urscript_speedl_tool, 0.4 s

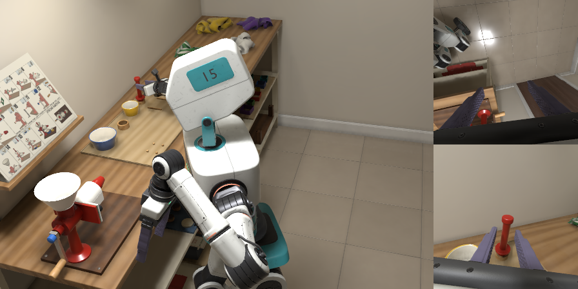R -449 1131 2215, -60 26 75, 78 1 62, 42. L -239 945 934, -30 95 -5, -31 -15 -94, 102. Base. Camera 1264, -4 56 82, 100 7 0

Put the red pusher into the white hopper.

speedl(in_tool([0.000, 0.002, 0.079, -0.03, 0.01, -0.01]), a=5) # right
rq_move(171) # right
speedl(in_tool([0.000, 0.000, 0.000, 0.00, 0.00, 0.00]), a=5) # left
rq_move(52) # left
set_base([0.000, 0.000, 0.000])
